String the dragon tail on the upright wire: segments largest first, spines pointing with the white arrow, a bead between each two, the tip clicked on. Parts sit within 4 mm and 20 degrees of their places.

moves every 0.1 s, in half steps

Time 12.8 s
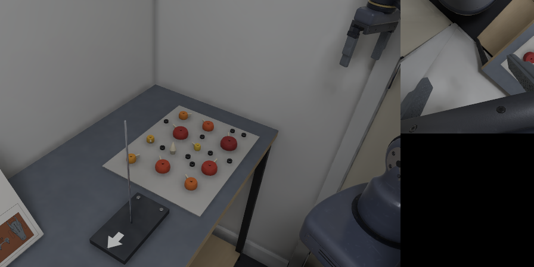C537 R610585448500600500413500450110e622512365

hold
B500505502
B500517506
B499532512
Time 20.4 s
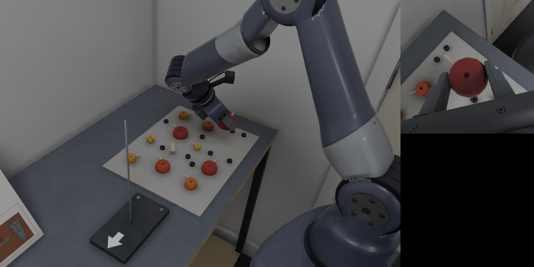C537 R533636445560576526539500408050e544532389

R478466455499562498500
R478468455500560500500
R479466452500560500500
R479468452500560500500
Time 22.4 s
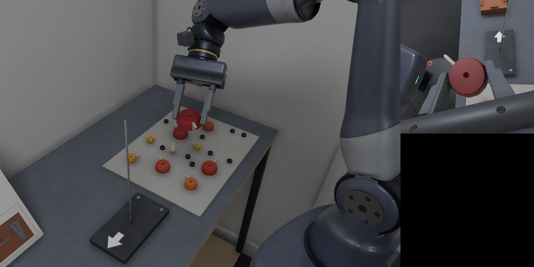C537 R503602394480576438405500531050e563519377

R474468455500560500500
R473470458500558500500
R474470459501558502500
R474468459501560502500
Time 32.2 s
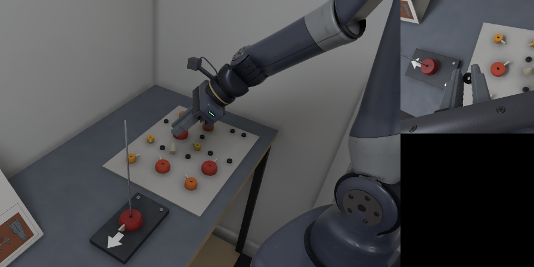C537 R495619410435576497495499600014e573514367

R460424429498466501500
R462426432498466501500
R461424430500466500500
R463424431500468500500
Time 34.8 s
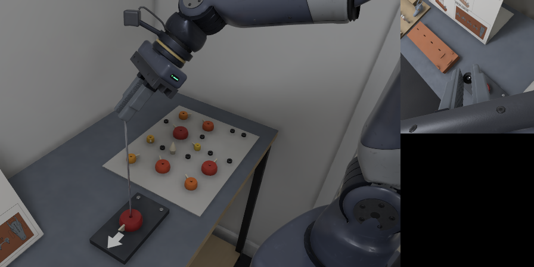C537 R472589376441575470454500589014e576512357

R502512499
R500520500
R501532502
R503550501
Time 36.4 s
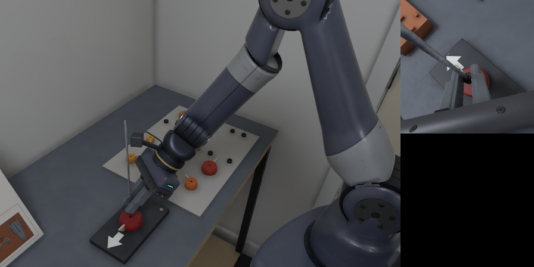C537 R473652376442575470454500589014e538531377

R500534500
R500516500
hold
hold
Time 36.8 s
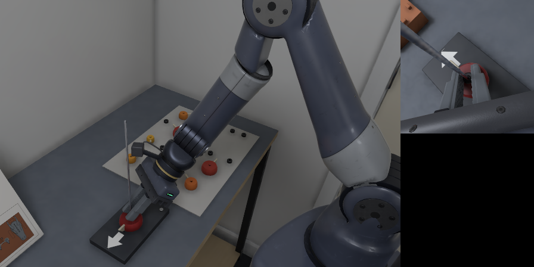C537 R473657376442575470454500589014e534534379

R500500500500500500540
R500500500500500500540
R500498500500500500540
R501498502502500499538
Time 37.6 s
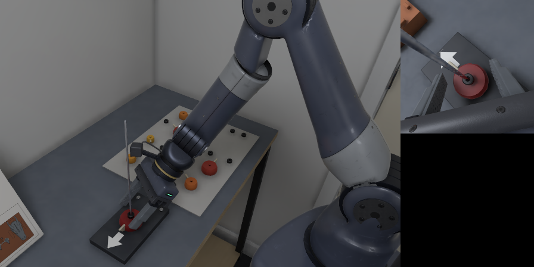C537 R473657376442576470454500589064e534534379

R506496501
R516488506
R532478517
R547468537
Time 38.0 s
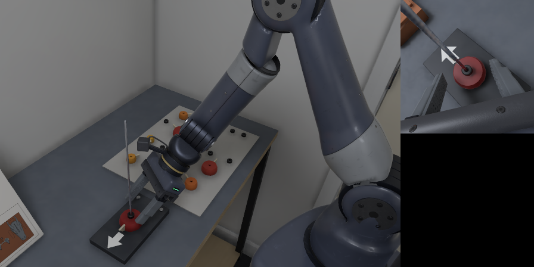C537 R477654379442576470454500589064e538532379

R551464555
R545470575500506500500
R537480592500512500500
R528490601500518500500
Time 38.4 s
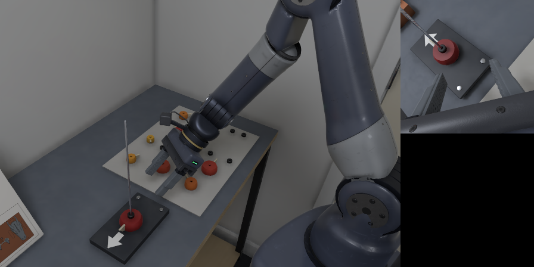C537 R486648397440576474460500592064e548528385

R524494605500526500500
R520496606500530500500
R519496604500530500500
R520496606500530500500
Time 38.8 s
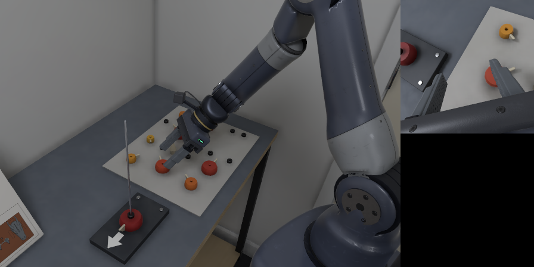C537 R491647420436575487481500598064e553529393

R520496606500530500500
R520496606502532499500
R521496605502532499500
R520498603500530500500
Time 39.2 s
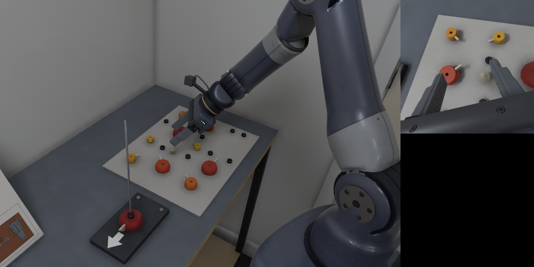C537 R496647443434576502504501600064e557532400

R520502606500530500500
R520510599502526499500
R519514590503520501500
R514518567
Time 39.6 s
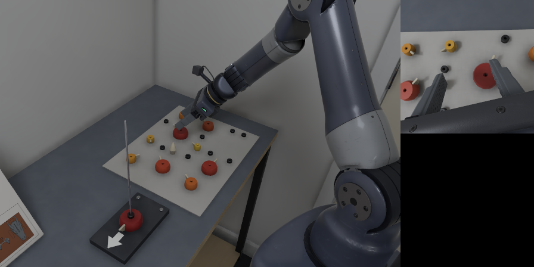C537 R500650464436575513521500598064e559537408

R509518544500504500500
R504510521
R503502505
hold
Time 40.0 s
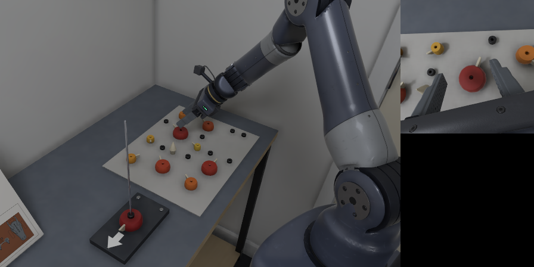C537 R501652468436575514521501598064e559541412

hold
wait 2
R501498497
R500498496
hold
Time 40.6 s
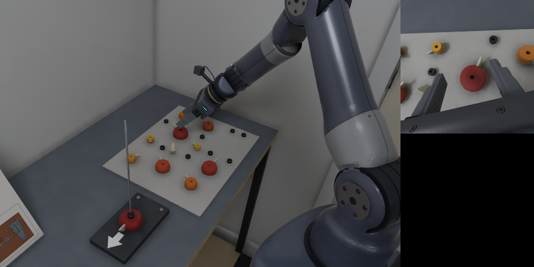C537 R501652468436575514521500598064e559540412

hold
hold
R498512501
R494530502
R492546503
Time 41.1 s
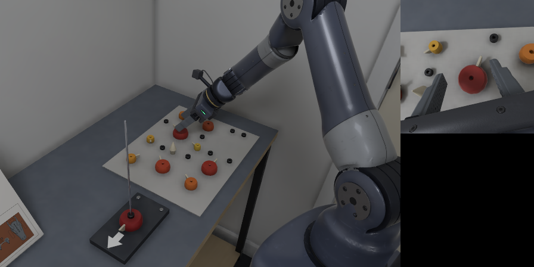C537 R499656468436576514521500598064e558543413

R494550502
R497542499
R500532500
R500516500
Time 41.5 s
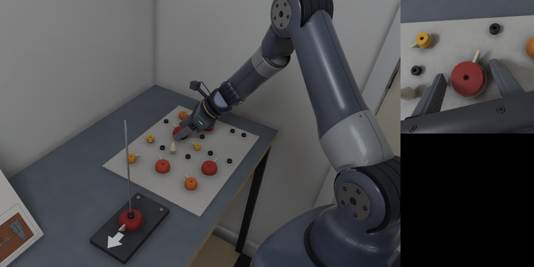C537 R499665468436576514521500598064e555549418

R502504499
hold
hold
R502498499500500500460
R502498499500500500460
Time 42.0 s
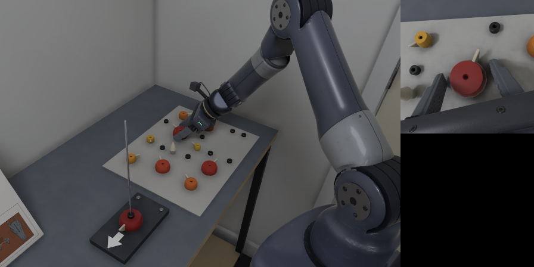C537 R499665468436576514521500598064e555549418

R502498499500500500460
R502498499500500500460
R502498499503500501490
R502498499501500502490
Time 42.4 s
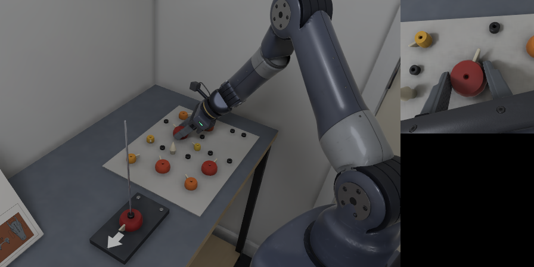C537 R499665468436575514521500598047e555549418

R501496497500500500490
R502478499
R501456497
R499430491500498500500
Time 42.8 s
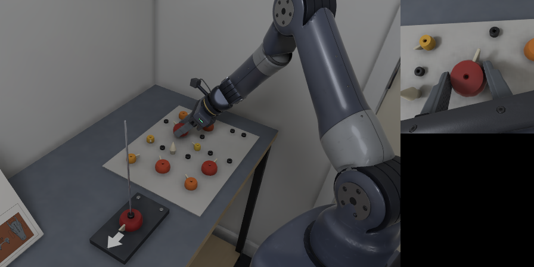C537 R499661468436575514521500598047e556546416

R494412480500492500500
R490410461500474500500
R486416445500458500500
R483422432500448500500
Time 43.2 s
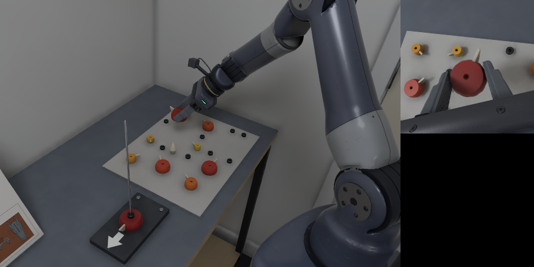C537 R496642461434575503504499600047e560535406

R482428426497442499500
R480434423497440499500
R478438420500440500500
R478442417500440500500
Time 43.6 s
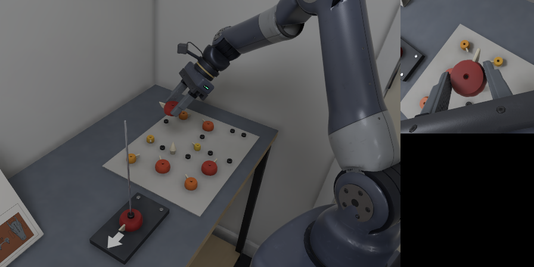C537 R491627444440576475461500592047e559531400

R478440417498440501500
R478442417498440501500
R479442418498442501500
R479442418498442501500
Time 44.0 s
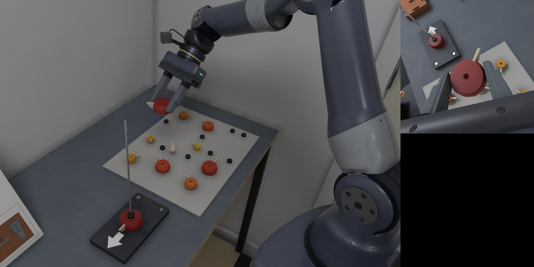C537 R486615426457576451425500566047e555529394

R480442420498440501500
R480444420498440501500
R480442420498442501500
R480442420500442500500
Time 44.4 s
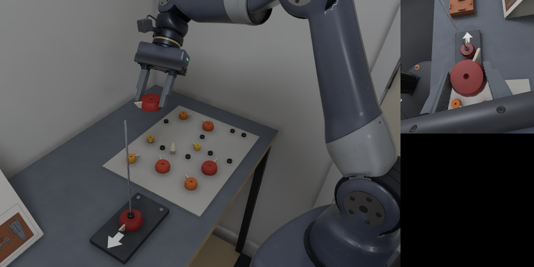C537 R482604411479576438405500532047e548529389

R480442420500442500500
R481444425497452499500
R481446429497464499500
R484456441498480501500
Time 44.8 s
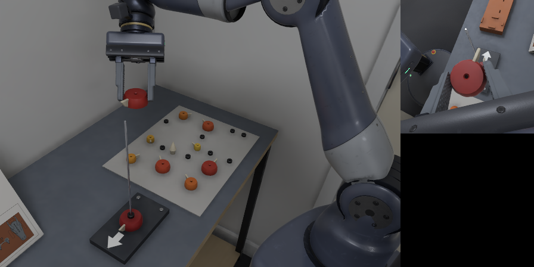C537 R476590392506576435400500490047e541531382

R490470459
R497484481
R501494494500500500500
hold
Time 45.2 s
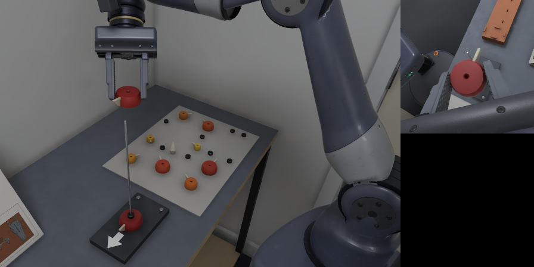C537 R474586386508576435401500488047e541530380

hold
hold
hold
R506498501
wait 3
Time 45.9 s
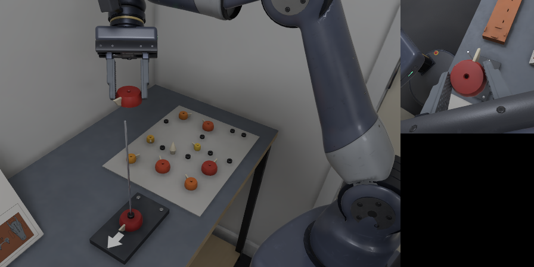C537 R474586387508576435401500488047e541530380

R502500477
R503502456
R503502448
R503504456
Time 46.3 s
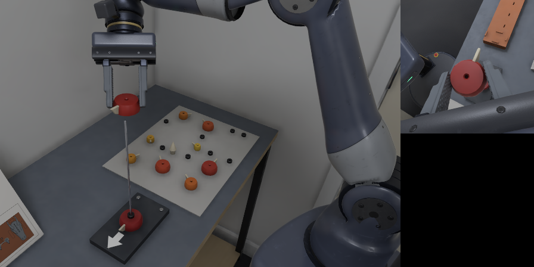C537 R474587380508576435401500487047e542527376

R502506470
R503506486
R504508495
R503510501
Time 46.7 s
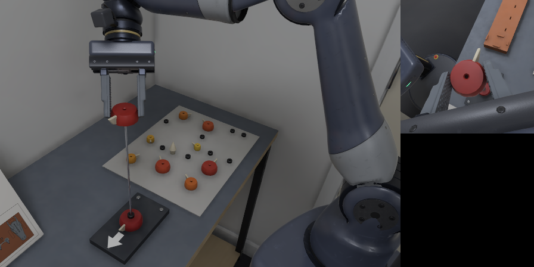C537 R474589375508576435401500488047e543526374

R503520501
R503532501
R503546501
R503560501
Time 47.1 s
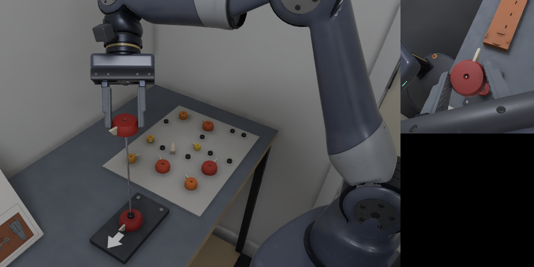C537 R474596375508576435401500488047e541527375

R503576501500498500500
R503588501
R503594501
R503594501
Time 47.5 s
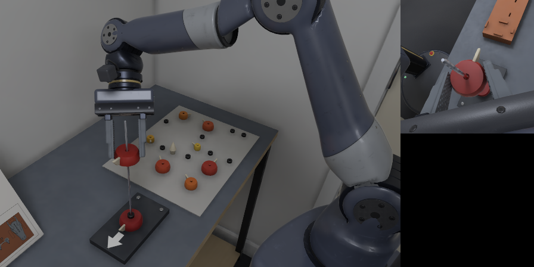C537 R474615375509575435401500487047e536532377

R503594501501498502500
R503594501
R500594500
R503594501500498500500
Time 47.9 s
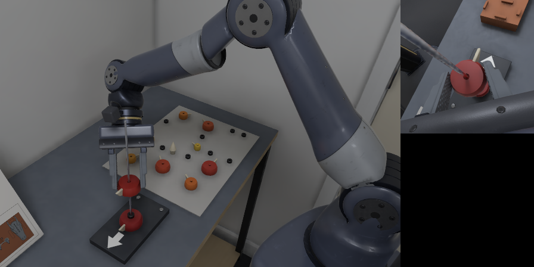C537 R474637375510576435401500486047e528540381

R503580501
R503568501
R502550499
R502534499
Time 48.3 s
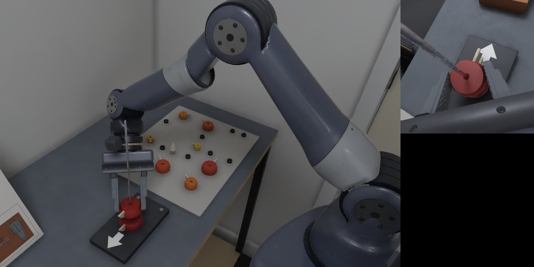C537 R475653375510575435401500485047e522548384

R503514501
hold
hold
R503500501500500500515
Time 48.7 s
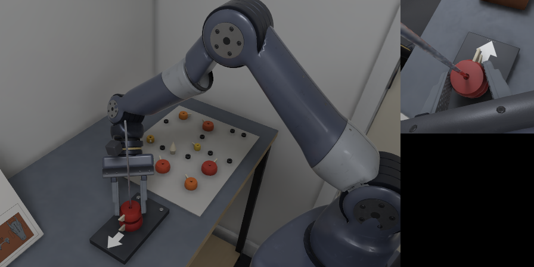C537 R475654375510575435401500485047e521549385

hold
hold
hold
R501496502
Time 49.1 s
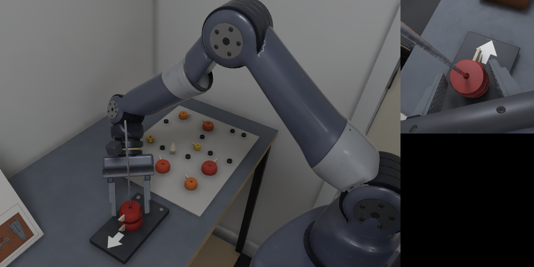C537 R475655375510575435401500485062e521550385

R498492520
R496486543
R496480569
R498478591
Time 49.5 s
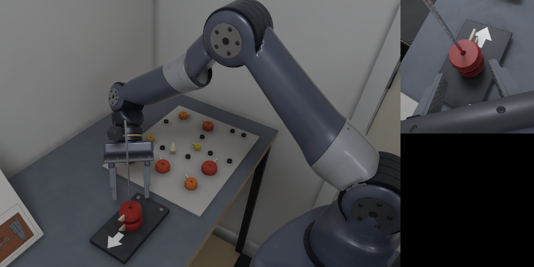C537 R473651387510575435401500485062e522551389

R515480599500502500500
R534484599500506500500
R548490595500524500500
R557494590500542500500
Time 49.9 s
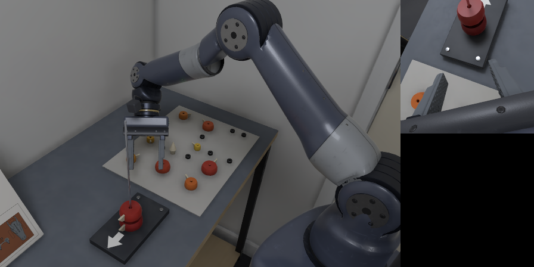C537 R481649408502575434400500498062e528553400

R562496586501552502500
R562496584501554502500
R564500587500556500500
R562504584502554499500
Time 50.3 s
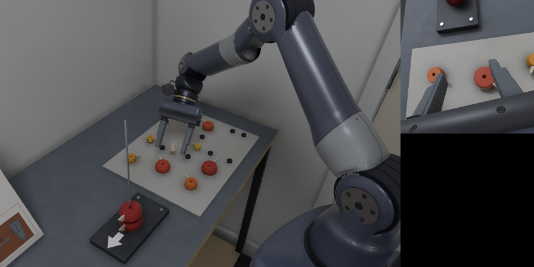C537 R495649427474575439408500539062e544548410

R561510582502550499500
R557516575500544500500
R544520555500528500500
R532520539
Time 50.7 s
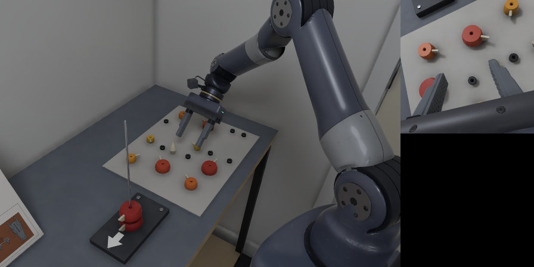C537 R506653442459575448422500562062e555548417

R515512519
R505504504
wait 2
R502498499
hold
R501498497
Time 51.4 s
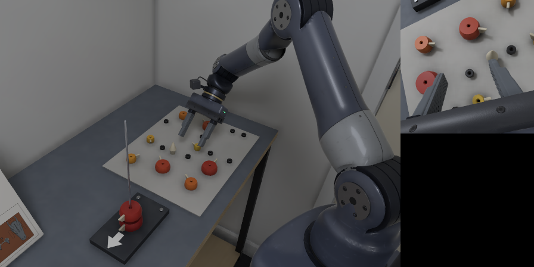C537 R507654443459575448421500562062e556550418

hold
hold
hold
R496506486500500500470
R489516476
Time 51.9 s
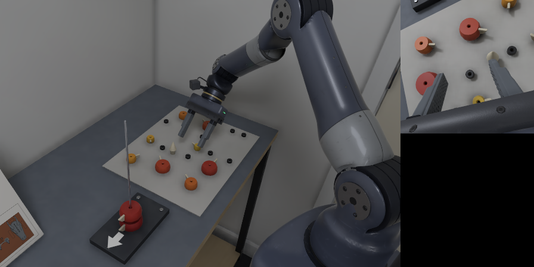C537 R507654442459576448421500562061e555549418

R493534481
R496548490
R500546496
R501532497
